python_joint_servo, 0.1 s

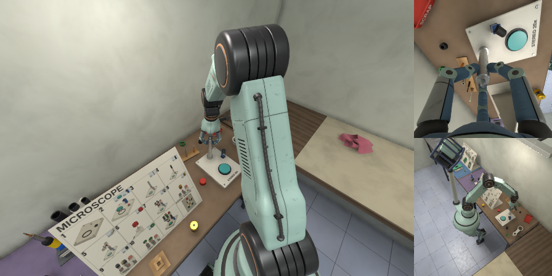R joints 31 25 106 5 42 -167, 407 -245 960, 1 0 -100, -68 74 -1, 19, tips 0 -16 146, 15 8 146, -17 9 146. Torso joints 290. Base. Camera 29 153 1543, 50 -49 -72, -70 -71 0
arm.servo_j([0.533, 0.439, 1.846, 0.094, 0.742, -2.912])
arm.gripper.move(0.019)
arm.move_thumb(0.000, -0.016, 0.146)
arm.move_index(0.015, 0.008, 0.146)
arm.move_middle(-0.017, 0.009, 0.146)
torso.move(0.290)
base.move(0.000, 0.000, 0.000)

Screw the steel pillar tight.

arm.servo_j([0.533, 0.438, 1.845, 0.093, 0.744, -2.845])
arm.gripper.move(0.004)
arm.move_thumb(0.000, -0.004, 0.140)
arm.move_index(-0.003, -0.001, 0.137)
arm.move_middle(0.001, 0.000, 0.137)
